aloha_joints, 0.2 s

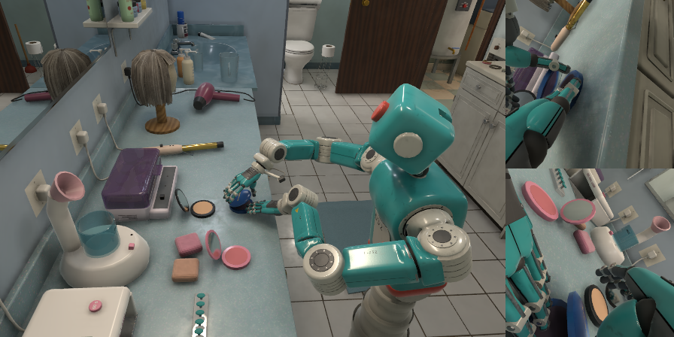R joints 43 64 -28 106 77 -53 -12, 410 -200 861, 25 11 -96, 76 59 27, 63, tips 10 -17 76, 14 79 76, 3 79 77, -8 80 74, -18 77 62. L joints 73 -4 -83 92 29 -72 56, 334 -164 811, 10 -8 -99, -77 63 -13, 20, tips 37 -69 49, 18 -95 63, 3 -102 66, -12 -97 63, -26 -82 55. Torso joints 255. Camera 452 565 1483, -7 -83 -56, -100 7 3
[1.280, -0.076, -1.450, 1.602, 0.506, -1.261, 0.986, 0.32, 0.037, -0.069, 0.049, 0.018, -0.095, 0.063, 0.003, -0.102, 0.066, -0.012, -0.097, 0.063, -0.026, -0.082, 0.055, 0.759, 1.109, -0.497, 1.858, 1.353, -0.918, -0.204, 1.00, 0.010, -0.017, 0.076, 0.014, 0.079, 0.076, 0.003, 0.079, 0.077, -0.008, 0.080, 0.074, -0.018, 0.077, 0.062, 0.255]

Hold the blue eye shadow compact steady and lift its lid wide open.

[1.279, -0.078, -1.451, 1.594, 0.516, -1.262, 0.980, 0.08, 0.037, -0.069, 0.049, 0.017, -0.095, 0.063, 0.004, -0.093, 0.075, -0.012, -0.096, 0.064, -0.026, -0.082, 0.055, 0.633, 1.153, -0.447, 1.941, 1.289, -0.711, -0.239, 1.00, 0.010, -0.018, 0.076, 0.014, 0.080, 0.076, 0.003, 0.079, 0.077, -0.008, 0.080, 0.074, -0.019, 0.077, 0.062, 0.255]
